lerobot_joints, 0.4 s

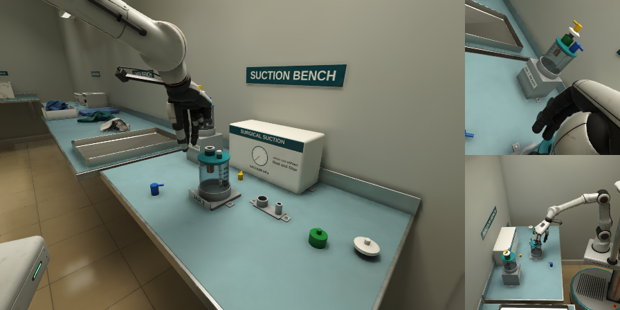R joints -18 3 111 28 47 -80, 551 275 199, 5 4 -100, 50 86 6, 30, tips 22 41 177, 34 92 178, 9 92 178, -14 57 93, -30 55 84. Torso joints 461. Base. Camera 423 -357 393, 38 86 -35, 91 -40 1
{"j1.pos": -17.8, "j2.pos": 3.2, "j3.pos": 110.7, "j4.pos": 28.4, "j5.pos": 47.1, "j6.pos": -80.4, "grip.pos": 22, "thumb_x.pos": 21.6, "thumb_y.pos": 40.8, "thumb_z.pos": 176.6, "index_x.pos": 33.8, "index_y.pos": 92.1, "index_z.pos": 178.4, "middle_x.pos": 8.7, "middle_y.pos": 92.0, "middle_z.pos": 177.8, "ring_x.pos": -13.8, "ring_y.pos": 57.0, "ring_z.pos": 93.4, "little_x.pos": -30.4, "little_y.pos": 55.2, "little_z.pos": 84.2, "t1.pos": 460.8, "forward.pos": 0.0, "left.pos": 0.0, "turn_left.pos": 0.0}

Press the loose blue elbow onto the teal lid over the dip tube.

{"j1.pos": -23.4, "j2.pos": 7.6, "j3.pos": 116.0, "j4.pos": 36.2, "j5.pos": 54.4, "j6.pos": -108.3, "grip.pos": 22, "thumb_x.pos": 21.6, "thumb_y.pos": 40.4, "thumb_z.pos": 176.7, "index_x.pos": 34.5, "index_y.pos": 91.6, "index_z.pos": 178.2, "middle_x.pos": 8.7, "middle_y.pos": 92.1, "middle_z.pos": 177.8, "ring_x.pos": -13.9, "ring_y.pos": 57.7, "ring_z.pos": 93.1, "little_x.pos": -30.2, "little_y.pos": 55.1, "little_z.pos": 84.8, "t1.pos": 461.0, "forward.pos": -0.1, "left.pos": 0.0, "turn_left.pos": 0.0}
